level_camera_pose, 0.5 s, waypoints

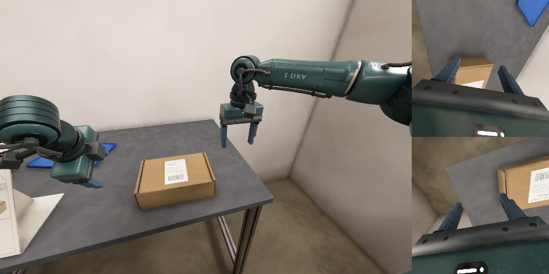R 99 252 403, 1 100 0, -98 1 -22, 80. L -280 273 307, -10 86 49, -18 -50 85, 80. Base. Head -11 30. Camera 453, 0 50 86, 100 0 0
R525563351501600500402501478080 L430568327490586549482450585080 B500500500 E500500

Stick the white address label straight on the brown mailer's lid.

done
